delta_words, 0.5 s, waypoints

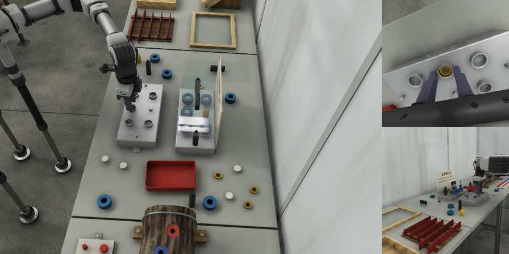R -179 896 813, 0 100 0, 16 0 99, 32. Base. Camera 968, 3 78 62, 100 -4 0

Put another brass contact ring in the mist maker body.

R left 37 up 14 away 6
